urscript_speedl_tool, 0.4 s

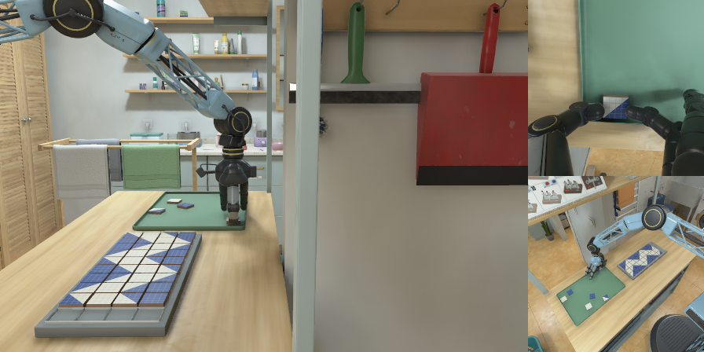R -85 345 1222, 0 100 2, -6 -2 100, 32, tips 0 -30 158, 30 114 166, 0 25 160, -30 114 165. Camera 364, 0 18 98, 100 0 0

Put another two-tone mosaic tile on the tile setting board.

speedl(in_tool([0.007, -0.029, -0.060, 0.00, 0.00, 0.00]), a=5)
rq_move(227)
set_thumb([0.000, 0.000, 0.000])
set_index([0.000, -0.006, 0.002])
set_middle([0.000, 0.000, 0.000])
set_ring([0.000, -0.015, 0.009])
